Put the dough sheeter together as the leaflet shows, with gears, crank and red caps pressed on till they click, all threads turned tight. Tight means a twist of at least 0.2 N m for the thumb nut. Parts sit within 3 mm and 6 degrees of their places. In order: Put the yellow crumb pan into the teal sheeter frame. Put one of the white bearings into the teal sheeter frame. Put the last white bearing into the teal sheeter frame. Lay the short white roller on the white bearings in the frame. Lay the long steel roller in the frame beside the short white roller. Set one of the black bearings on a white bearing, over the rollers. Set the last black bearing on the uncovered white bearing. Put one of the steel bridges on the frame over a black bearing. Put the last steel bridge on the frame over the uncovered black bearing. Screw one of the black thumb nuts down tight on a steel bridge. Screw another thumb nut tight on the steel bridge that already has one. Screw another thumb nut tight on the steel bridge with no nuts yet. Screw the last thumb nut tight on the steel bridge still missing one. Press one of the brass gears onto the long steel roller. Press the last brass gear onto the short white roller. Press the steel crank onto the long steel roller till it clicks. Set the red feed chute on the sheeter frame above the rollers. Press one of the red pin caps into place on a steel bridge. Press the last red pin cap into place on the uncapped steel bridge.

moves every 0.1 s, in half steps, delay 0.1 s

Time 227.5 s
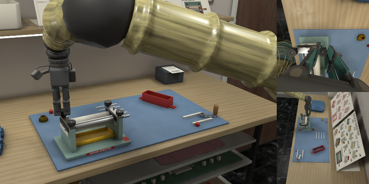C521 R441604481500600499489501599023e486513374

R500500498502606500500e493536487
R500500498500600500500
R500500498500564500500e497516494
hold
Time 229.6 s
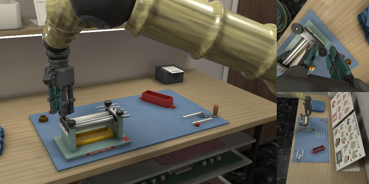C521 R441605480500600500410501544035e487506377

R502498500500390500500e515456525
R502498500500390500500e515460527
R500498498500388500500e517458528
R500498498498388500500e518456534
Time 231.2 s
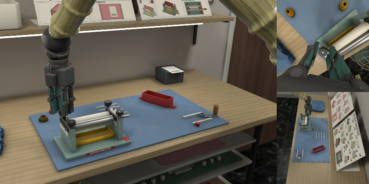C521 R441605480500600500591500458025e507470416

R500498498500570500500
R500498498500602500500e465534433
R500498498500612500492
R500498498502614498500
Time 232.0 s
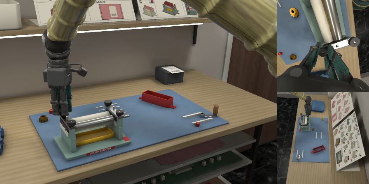C521 R441605480500600499488499401022e497482396

R502498500502612500500e474554448
R502498498502612498500
R500498498502612498500e477552458
R500498498502612498500
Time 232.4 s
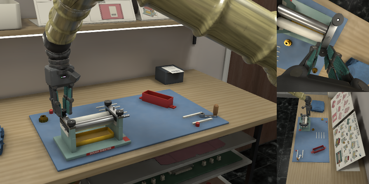C521 R441605480500600499418499442022e492493386

R502498498502612498500e482550466
R502498498502610498500
R502498498502608498500e485548471
R500498498502608498500
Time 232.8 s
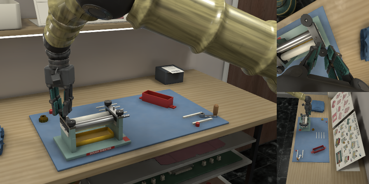C521 R441605480500600499402500521022e489502379

R500498498502608498500e488542479
R500498498500606500500e490540481
R500498498500606500500
R500498498500606500500e493534487
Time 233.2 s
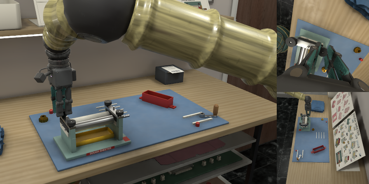C521 R441605480500600499446500584022e486511375

R500498498500608500500
R500498498500602500500e493532489
R500498498500576500500
R502498498500468500500
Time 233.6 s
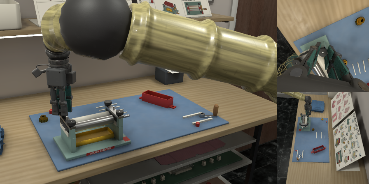C521 R441605481500600499520501598023e485518372

hold
hold
hold
hold
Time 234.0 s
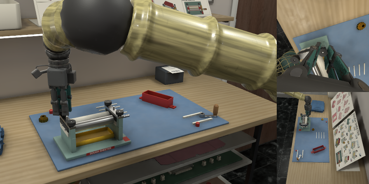C521 R441605480500600500507500600022e485516373

R500498498500500500500
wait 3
R500498498500500500513
hold
hold
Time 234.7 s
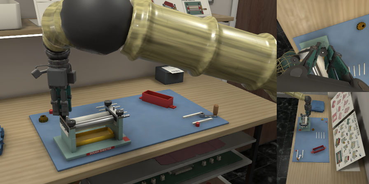C521 R441605480500600500507500600022e485516373

hold
R502494502
R502476502500498500500
R500460504
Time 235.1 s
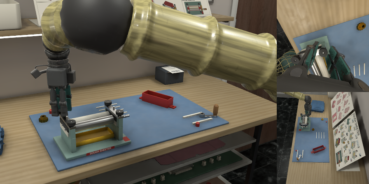C521 R441604480500600500507500600035e485515373

R493462513e501486514
R481476528498502500505e493502533
R463494548e486514560
R451510566498504498510e482524580
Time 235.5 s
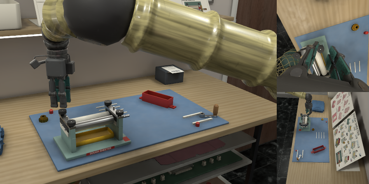C521 R440597482500600500507500600035e485513376

R447526574500506500500e480538593
R446540576500506502506e483548590
R446552574502506502500e485558590
R445556572502506502500e490560592
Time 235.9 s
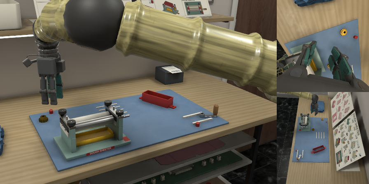C521 R428602498501600498511502599053e481520394

R447560568502504504500e494560591
R452556563502504504500e499558587
R461550552502504504500e502552574
R472546539500504504500e506544556
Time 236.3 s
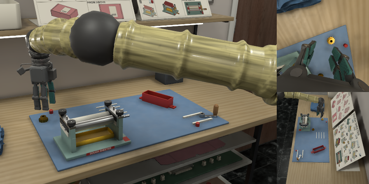C521 R416614513501600499514501599052e480533414

R482540522
R493532509
R496516500
hold
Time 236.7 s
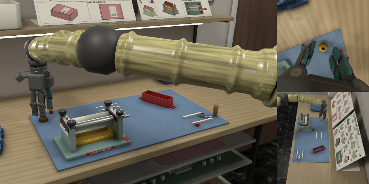C521 R412623519500600499516501599052e481541423

hold
hold
R502508498502502500483
R504516498
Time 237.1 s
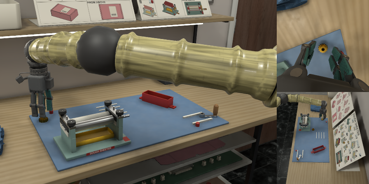C521 R412624519500600499516501599052e481541424

R502518498500502500500
R502516500
R502512500
hold
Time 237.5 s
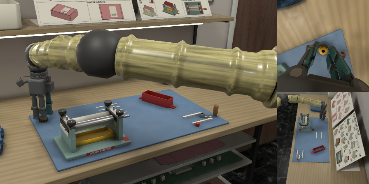C521 R412628519500600500517500598035e480543424

R500500498
R500498498500500500476
R502498500
hold
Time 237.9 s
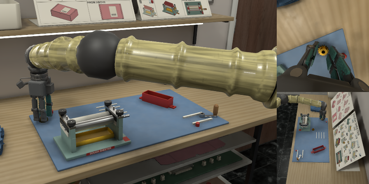C521 R412629519500600500517500598034e480544424

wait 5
R500496498
hold
R502496498
hold
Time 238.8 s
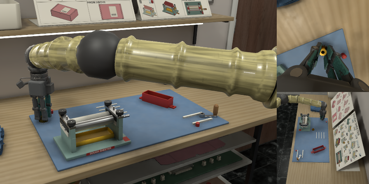C521 R412629519500600500517501598019e480544424

hold
R506482499500502502500
R514468499498502504500
R530466497495506511500e498462482
R546474495492510515500e500454480
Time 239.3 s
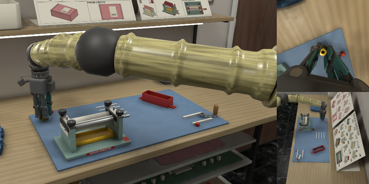C521 R413627519499600499518501598019e480541422

R570480495486514522500e504434485
R594484496479520528500e514412497
R614486494472526535500e525396524
R624486493466528540500e538392552
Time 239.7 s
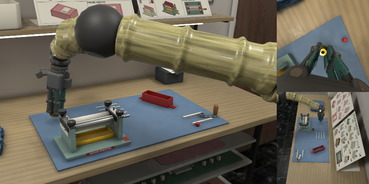C521 R424622519485598492525512596019e482526419

R628486492458528543500e551398585
R628488494454528543500e564410614
R628490496450526541500e577428637
R630490494446524542500e588450652
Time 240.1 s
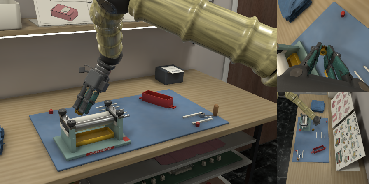C521 R454620518449581472536550579019e492504435

R629490488444522542500e595472655
R627492483442518542500e599494652
R621492469442514538500e595512641
R614492458443510536500
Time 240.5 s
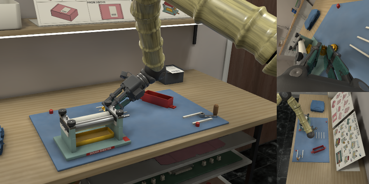C521 R481618515423547457526585546019e511497466

R595490452453506531500e598514610
R575490452462502524500e603506598
R553490454472498519500e589506577
R536490458479498514500e558514552
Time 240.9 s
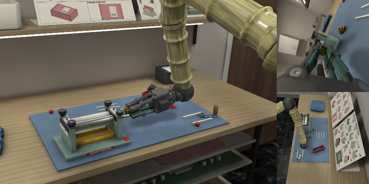C521 R499617507413516453510598515019e531498489

R512492463487498509500
R494492466492498505500
R493494477496498502500
hold
